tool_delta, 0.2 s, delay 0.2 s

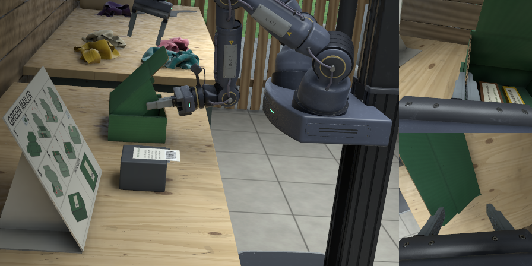R -139 366 2027, -21 98 -4, -97 -20 11, 79. L -96 526 1838, -97 22 -13, -14 -3 99, 2. Base. Camera 637, 3 31 95, 100 -9 0

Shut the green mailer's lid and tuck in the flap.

R590487511502497478500 L498499501500499500498 B500500500
